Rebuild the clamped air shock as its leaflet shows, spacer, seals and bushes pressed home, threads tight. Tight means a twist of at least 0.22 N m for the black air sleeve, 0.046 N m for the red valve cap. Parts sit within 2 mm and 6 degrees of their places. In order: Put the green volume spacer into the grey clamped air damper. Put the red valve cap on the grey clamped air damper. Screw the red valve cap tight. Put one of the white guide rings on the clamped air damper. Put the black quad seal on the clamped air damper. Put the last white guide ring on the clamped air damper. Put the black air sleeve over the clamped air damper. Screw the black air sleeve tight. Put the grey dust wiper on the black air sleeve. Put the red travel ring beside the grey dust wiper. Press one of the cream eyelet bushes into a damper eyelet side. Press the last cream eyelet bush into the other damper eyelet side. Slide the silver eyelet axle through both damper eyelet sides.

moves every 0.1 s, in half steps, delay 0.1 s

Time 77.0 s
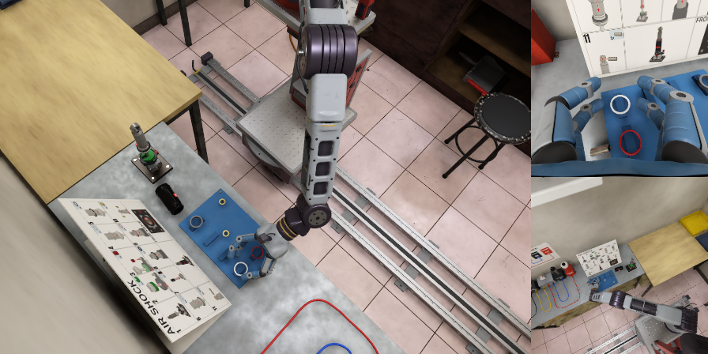C565 R497761311430556455446500584050t519467647i518533647m482532646r482467646e538650395

R495518496
R491534495
R489538494
R493528496
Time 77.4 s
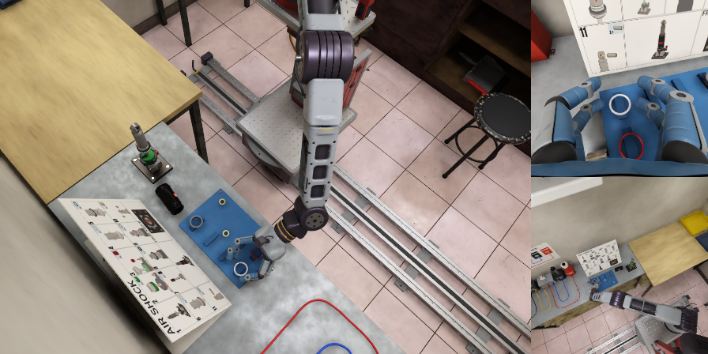C565 R496765310430556456446500584050t519467647i518533647m482532646r482467646e537653395

R496518499
hold
hold
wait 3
R500502500
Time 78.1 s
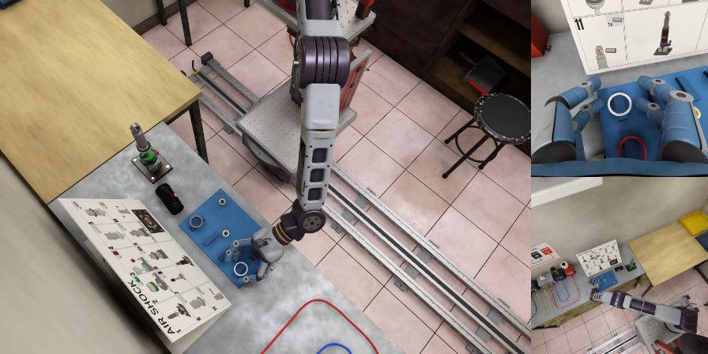C565 R495768310430556455446500584050t519467647i518533647m482532646r482467646e536658395

hold
R500502500
hold
Rm500501501
hold
Rt500502500i500498500m500499501r500501501
Rt500505500i500495500m500495500r500504500
Rt500505500i500495500r500505500
Rt500505500i500494500m500495500r500505500
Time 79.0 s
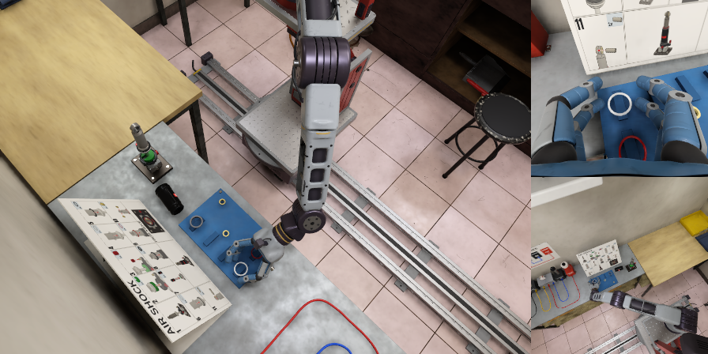C565 R496768310430556455446500584044t519470647i518531647m482531647r482469647e536658395

Rt500501500i500498500m500498500r500501500
Rt500508498i500488497m500488497r500511497
Rt500516495i500478493m500477493r500522493
Rt500519493i500474490m500472490r500526491
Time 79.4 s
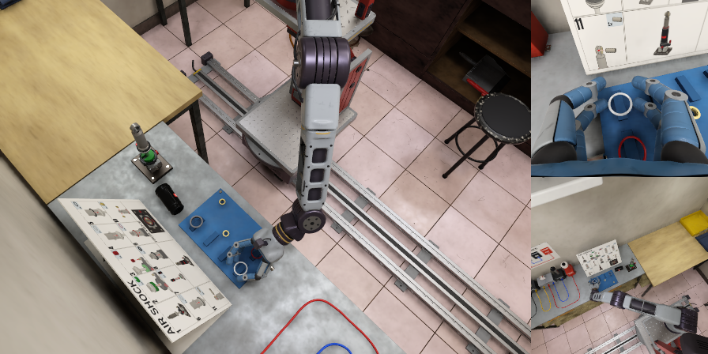C565 R495768310430556455446500584029t519477646i518522646m482526646r482475646e536658395

R500498500t500494502i500508502m500500501r500499501
R500486500r500498501
R500468500r500498501
R500452500r500499501
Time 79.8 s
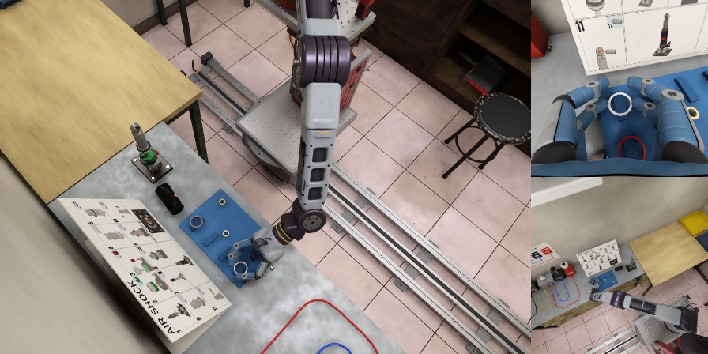C565 R495766310430556455446500584028t519477646i518521646m482527647r482474646e536657395

R501450498m500498500
R501466498
R500488500m500499500r500501500
Rr500502500
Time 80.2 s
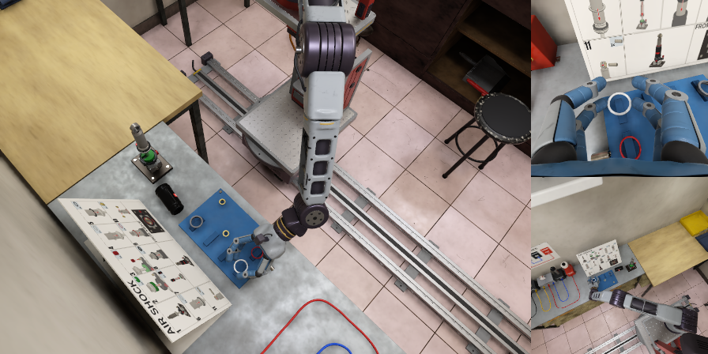C565 R496758310430556455446500584035t519474647i518525646m482526647r482473647e536648395

Rr500502499
Rr500503499
hold
R487490514500498500500m500498499
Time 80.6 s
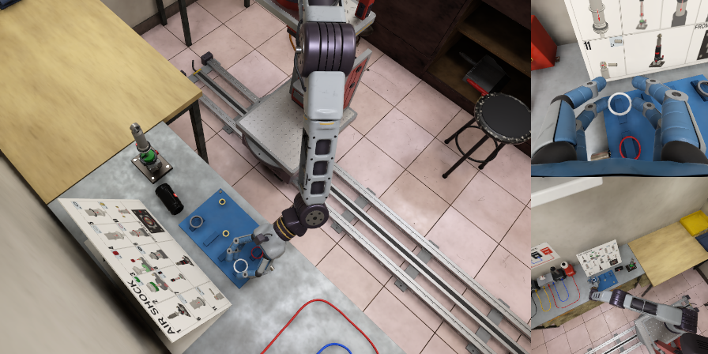C565 R496758310430556455446500584035t519474647i518525646m482526647r482474647e536648395

R467474535
R449460557500496500500
R439452568500494500500
R434448575500492500500
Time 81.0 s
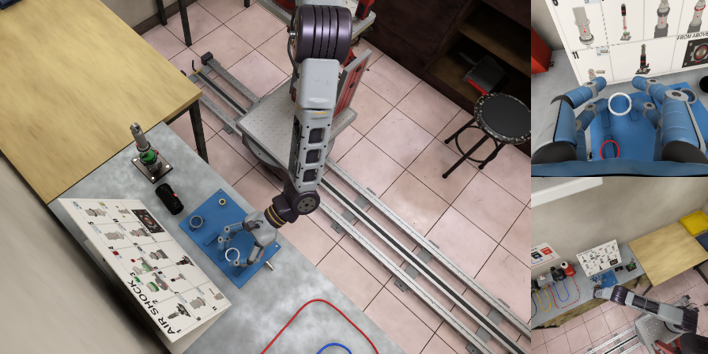C565 R488753318431556453444500583035t519474647i518525646m482526646r482474647e532639396

R432448576500494500500r500503499
R432448576500494500500m500498500
R432448576500494500500
R432448576500494500500m500497500
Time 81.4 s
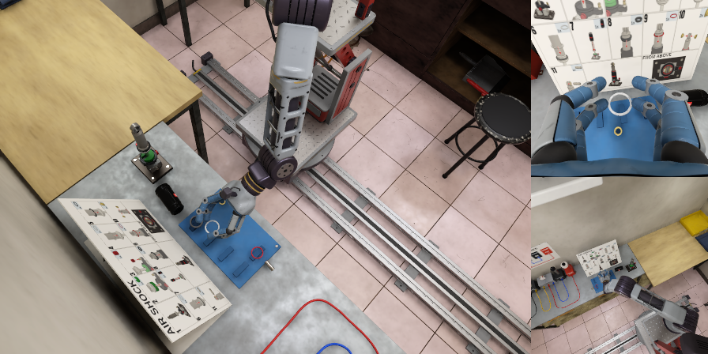C565 R474741333434556449439501580035t519474647i518525646m482527647r482474646e521621400

R432448574500494500500
R432446574500494500500
R432446576502494501500r500502500
R432448576502494501500
